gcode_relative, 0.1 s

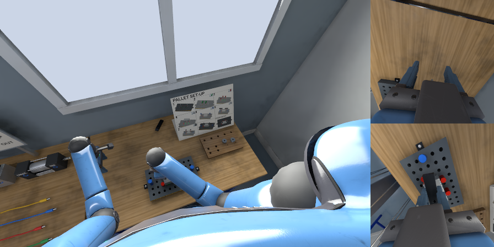R 345 29 133, 0 0 -100, 98 -18 0, 25. L 486 325 121, 0 0 -100, 100 5 0, 66. Base. Camera 100 -19 901, 55 -16 -82, -27 -96 0

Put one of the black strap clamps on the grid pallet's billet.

T1 G91 G1 X1.1 Y11.3 Z-1.5 A-0.2 B0.0 C3.6 S0.0
